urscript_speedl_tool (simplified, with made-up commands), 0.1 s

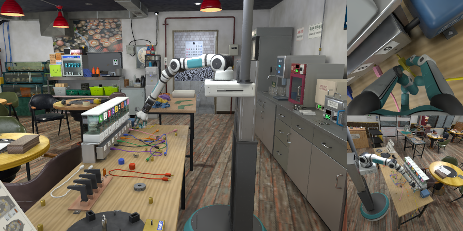R -315 551 2151, -51 86 4, 86 51 -7, 39, tips 0 28 100, 13 -2 144, 16 22 108, -16 22 109, -13 0 143. Base. Camera 1418, 0 21 98, 100 1 0

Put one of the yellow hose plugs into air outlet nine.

speedl(in_tool([-0.002, -0.013, 0.006, 0.03, 0.20, 0.33]), a=5)
rq_move(193)
set_thumb([0.000, 0.000, 0.000])
set_index([0.000, 0.000, 0.000])
set_middle([0.000, 0.000, 0.000])
set_ring([0.000, 0.000, 0.000])
set_little([0.000, 0.000, 0.000])
set_base([0.000, 0.000, 0.00])
